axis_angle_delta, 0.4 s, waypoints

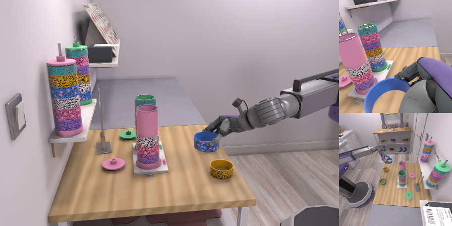R 805 227 175, 72 -3 -69, -5 -100 0, 81, tips 15 -1 122, 22 96 121, 4 94 123, -13 90 120, -28 89 104. Base. Camera 1069 1163 611, -13 -93 -34, -99 14 0

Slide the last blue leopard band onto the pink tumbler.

position: 9.2 -7.0 10.2; rotation: 0.10 -0.42 0.90 1.0; gripper: 6.6; thumb: 0.1 1.9 0.0; index: -0.2 -0.9 0.2; middle: 0.0 -0.6 0.0; ring: 0.0 -0.1 0.0; little: 0.0 0.0 0.0
base: 0.0 0.0 0.0
